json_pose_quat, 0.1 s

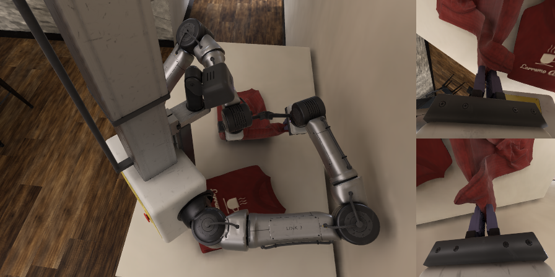R 474 -110 1106, 20 37 -91, 45 79 42, 8. L 290 -4 1108, 20 36 -91, -45 -79 -42, 8. Base. Camera -108 -450 1905, 32 48 -82, 81 -59 -3
{"right": {"position": [0.474, -0.110, 1.106], "rotation": [0.051, 0.249, 0.945, 0.207], "gripper": 0.008}, "left": {"position": [0.290, -0.004, 1.108], "rotation": [0.207, -0.945, 0.249, -0.052], "gripper": 0.008}, "base": [0.000, 0.000, 0.000]}

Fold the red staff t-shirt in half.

{"right": {"position": [0.472, -0.118, 1.114], "rotation": [0.054, 0.246, 0.945, 0.211], "gripper": 0.007}, "left": {"position": [0.287, -0.013, 1.116], "rotation": [0.209, -0.946, 0.242, -0.051], "gripper": 0.007}}
